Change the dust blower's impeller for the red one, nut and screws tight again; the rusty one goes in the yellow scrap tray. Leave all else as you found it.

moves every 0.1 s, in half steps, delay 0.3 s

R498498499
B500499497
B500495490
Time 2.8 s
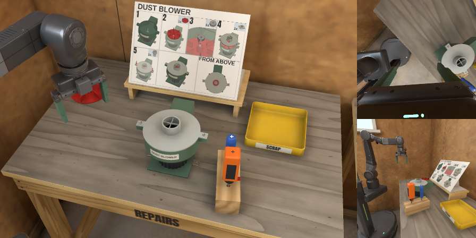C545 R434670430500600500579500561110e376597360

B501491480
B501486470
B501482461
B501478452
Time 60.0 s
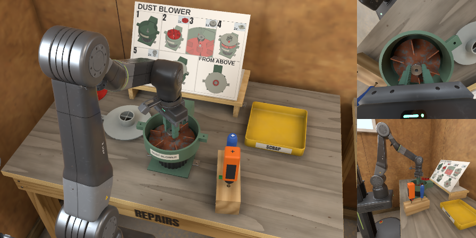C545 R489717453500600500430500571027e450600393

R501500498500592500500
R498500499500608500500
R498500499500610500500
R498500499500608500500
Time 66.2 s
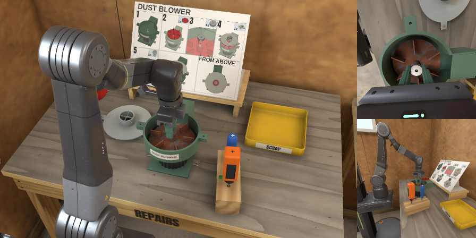C545 R489717453500600500520500598027e450600393

R501502498500396500500
R501502498500406500511
R501502498500448500500
R501500498500496500500
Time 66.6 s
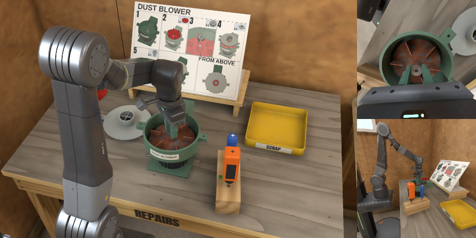C545 R489717452500600500445500584027e450600393

R501496498500524500500
R500492500501538498500
R500492500501566498500
R498496499500592500500
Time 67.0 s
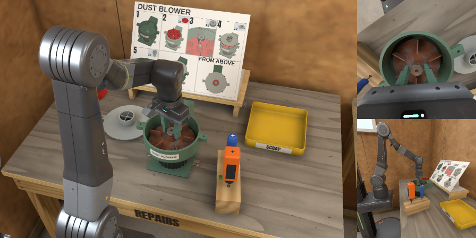C545 R489717452500600500424500565038e450600393

R500500500500604500500
R500500500500606500500
R498498499500606500500
R498498499500606500500
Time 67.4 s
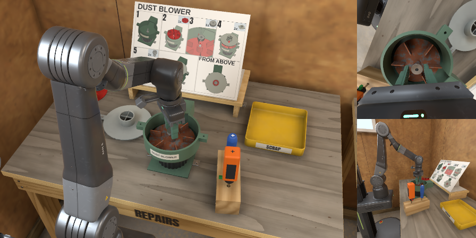C545 R489716452500600500471500596038e449600392

R498500499500606500500
R500500500500606500500
R498500499500606500500
R500500497500606500500
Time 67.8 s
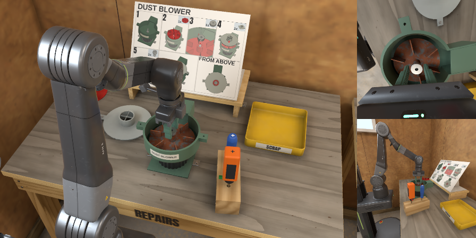C545 R489716453500600500549500587038e449600392

R500498497500606500500
R500498500500606500500
R500500500500606500500
R498500499500606500500
